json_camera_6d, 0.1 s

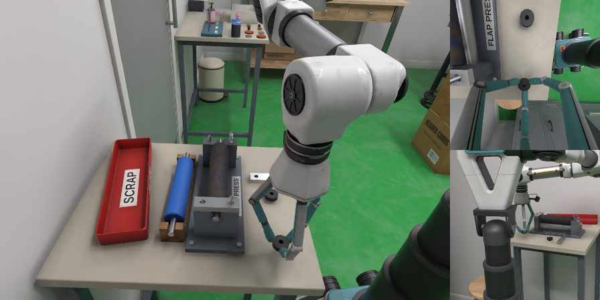R 102 164 504, -3 80 60, 87 32 -37, 22, tips 0 -20 198, 15 8 199, -14 8 198. Camera 468, 3 -80 -60
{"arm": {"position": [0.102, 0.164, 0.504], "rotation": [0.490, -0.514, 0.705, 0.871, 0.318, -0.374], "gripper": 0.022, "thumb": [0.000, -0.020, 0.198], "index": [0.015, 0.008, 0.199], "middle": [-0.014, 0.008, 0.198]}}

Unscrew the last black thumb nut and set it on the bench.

{"arm": {"position": [0.101, 0.181, 0.517], "rotation": [0.507, -0.505, 0.699, 0.861, 0.328, -0.388], "gripper": 0.007, "thumb": [0.000, 0.001, 0.191], "index": [-0.009, -0.009, 0.188], "middle": [0.007, -0.007, 0.188]}}
